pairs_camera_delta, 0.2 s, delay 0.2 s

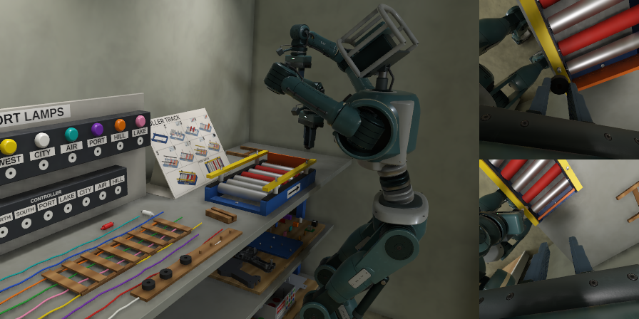R 232 -304 1721, -3 96 27, -57 -24 79, 32. L 271 -63 1646, -4 96 27, -38 -26 89, 27. Base. Camera 1365, 4 -96 -27

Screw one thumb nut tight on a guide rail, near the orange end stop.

R: position x=+0 y=+0 z=+0 rotation rx=+0.1 ry=+0.0 rz=-0.1 | L: position x=-1 y=+9 z=+2 grip=-11 | base forward=+0 left=+0 turn_left=+0.0
